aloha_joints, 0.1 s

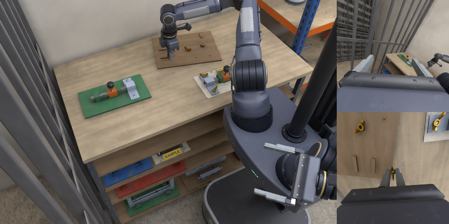R joints -56 -50 -87 98 -68 78 -20, 194 -600 69, 0 0 -100, 7 100 0, 15. L joints 35 -29 -9 149 72 76 65, 285 163 312, 69 -72 -7, -68 -68 29, 110. Torso joints 525. Base. Camera 635 415 1003, -24 -59 -77, -90 42 -4
[0.615, -0.500, -0.161, 2.602, 1.252, 1.326, 1.128, 1.00, -0.975, -0.875, -1.522, 1.716, -1.194, 1.369, -0.344, 0.13, 0.525, 0.000, 0.000, 0.000]

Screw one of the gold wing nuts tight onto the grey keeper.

[0.614, -0.500, -0.160, 2.602, 1.253, 1.325, 1.129, 1.00, -1.142, -0.868, -1.573, 1.650, -1.205, 1.395, -0.352, 0.00, 0.525, 0.000, 0.000, 0.000]
